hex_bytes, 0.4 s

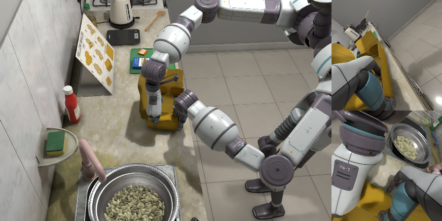R -26 1122 1087, 3 91 41, -14 41 -90, 37, tips 21 18 153, 21 97 154, 9 54 93. L 78 1174 1089, -13 99 -8, 11 -6 -99, 31, tips 24 -22 153, 22 -90 154, 9 -55 79. Base. Camera 2112, 1 71 70, 100 -1 0

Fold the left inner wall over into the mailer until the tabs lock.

8018338668557E8807C147FE84E8008007A4801800800800800800800800800800DE8800800800800800800800800800800800800
